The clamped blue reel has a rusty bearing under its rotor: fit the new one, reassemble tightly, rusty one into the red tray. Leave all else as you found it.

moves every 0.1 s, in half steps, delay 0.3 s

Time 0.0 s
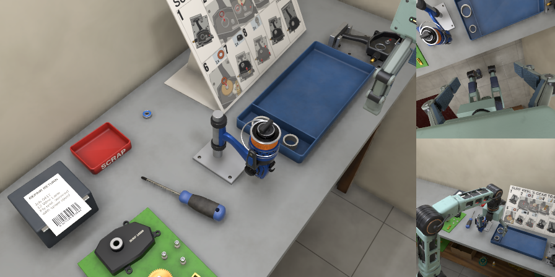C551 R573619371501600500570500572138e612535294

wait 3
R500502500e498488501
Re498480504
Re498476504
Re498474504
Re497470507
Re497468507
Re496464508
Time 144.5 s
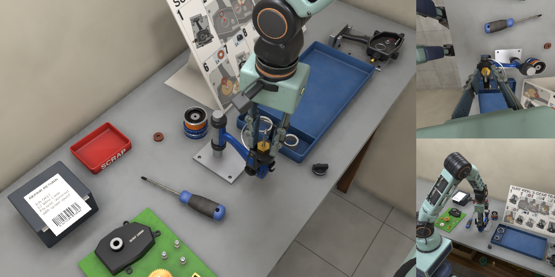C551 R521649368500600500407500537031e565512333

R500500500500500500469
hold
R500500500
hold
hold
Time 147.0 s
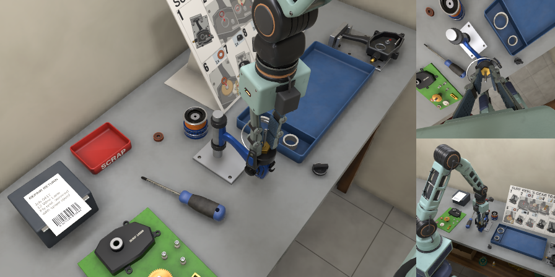C551 R521650368500600500593500537022e547509324

R501498502500610500500
R501498502500608500500
R501498502500606500500
R501498502500606500500
R501498502500608500500e479502488
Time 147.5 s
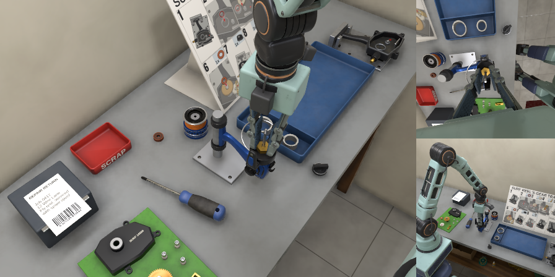C551 R521650368500600500581500441022e539509320

R501498502500606500500
R501498502500608500500
R501498502500606500500
R501498502500572500500
R501498502502530499500
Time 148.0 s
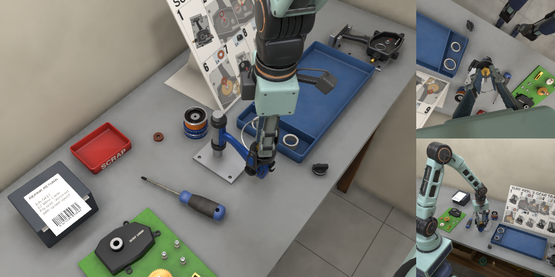C551 R521650368500600500495500400022e532510317

hold
hold
R501498502500500500510
R501498502500500500509
hold
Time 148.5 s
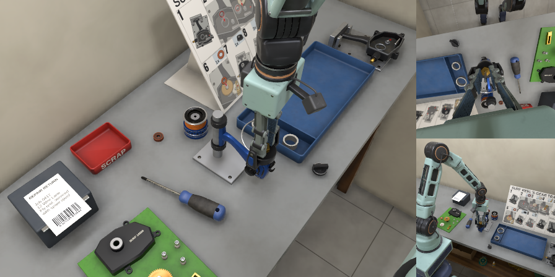C551 R521650368500600500445500417022e528511314

hold
R502500499500496500500
R502500499500462500500
R502502499500420500500
R499502498500398500500
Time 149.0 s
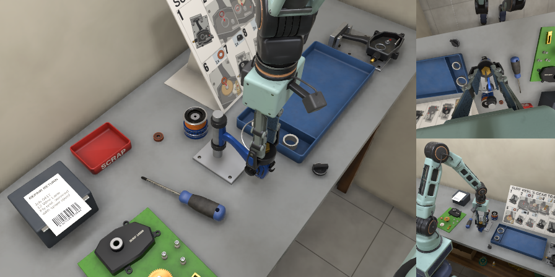C551 R521650368500600500445500417031e528511314

R499500498500394500500
R500498500500390500500
R500500500500390500500
R498500501500392500500
R500500500500392500500
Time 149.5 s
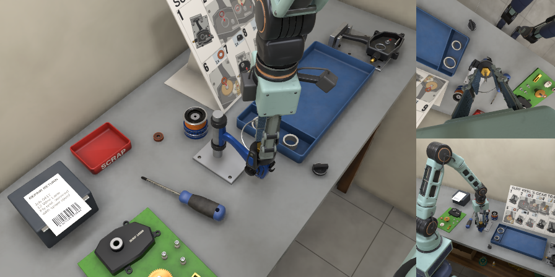C551 R521650368500600500520500402031e533510317

R500500500500392500500
R500500500500394500500
R500500500500394500500
R500500500500392500500
R500500500500394500500
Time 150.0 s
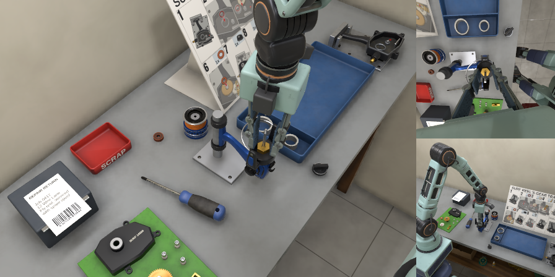C551 R521650368500600500594500465031e541509321

R500500500500392500500
R500500500500390500500
R499500498500392500500
R500500500500394500500e533504519
R500500500500392500500
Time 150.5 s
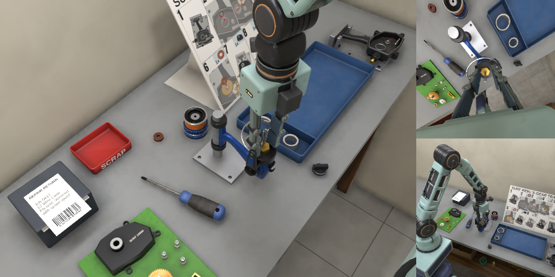C551 R521650368500600500580500561031e547509324

R500500500500392500500
R499500498500392500500
R500500500500394500500
R500500500500394500500
R500502500500392500500
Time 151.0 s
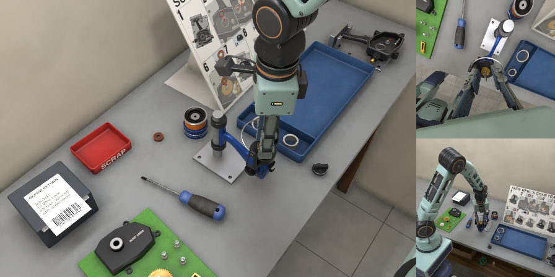C551 R521650368500600500491500600031e556510328

R500502500500392500500
R500500500500394500500
R499500498500396500500
R500500500500428500500
R500500500500472500500
